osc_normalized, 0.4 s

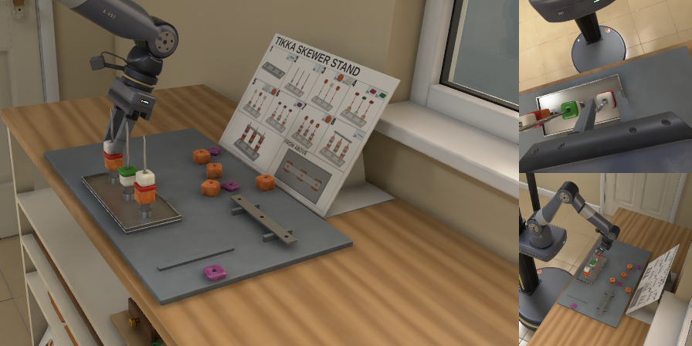R 464 40 105, -41 1 -91, 0 100 1, 37. Base. Camera 56 -1072 585, 51 75 -42, 84 -54 6

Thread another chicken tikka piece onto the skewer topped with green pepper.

[0.103, -0.007, 0.030, 0.000, 0.000, 0.007, 0.33, 0.000, 0.000, 0.000]
